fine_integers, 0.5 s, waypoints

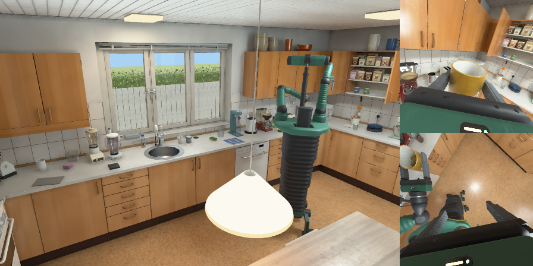R 377 -317 737, 0 0 -100, 0 -100 0, 110. L 598 -142 583, 97 -18 -14, -18 -98 0, 78. Base. Camera -2802 554 1161, 94 18 -30, 19 -98 -1
37656,-31744,73690,-31380,26,22,11000,59837,-14168,58303,22749,-2089,19831,7806,0,0,0

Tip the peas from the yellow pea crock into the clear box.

37580,-31544,73758,-31385,27,18,11000,59763,-13987,58399,22730,-2078,19833,6579,-2530,8409,421
